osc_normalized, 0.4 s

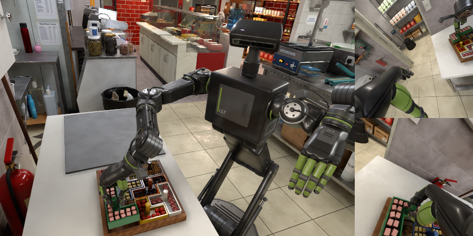R 646 -46 103, 4 3 -100, 78 -62 1, 6, tips 15 33 124, 24 54 125, 5 53 125, -10 43 56, -22 42 51. L 344 363 304, 0 0 -100, -100 0 0, 96, tips 15 12 123, 21 -106 124, 4 -106 125, -13 -107 122, -28 -104 102. Base. Camera 909 440 684, -65 -60 -46, -70 71 7

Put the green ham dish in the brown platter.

[0.009, -0.026, -0.024, 0.000, 0.000, 0.000, 1.00, 0.000, 0.000, 0.000, 0.000, 0.000, 0.000, 0.000, 0.000, 0.000, 0.000, 0.000, 0.000, 0.000, 0.000, 0.000, 0.000, 0.000, 0.000, 0.000, 0.000, 0.000, -1.00, 0.000, 0.000, 0.000, 0.000, 0.000, 0.000, 0.000, 0.000, 0.000, 0.000, 0.000, 0.000, 0.000, 0.000, 0.000, 0.000, 0.000, 0.000]
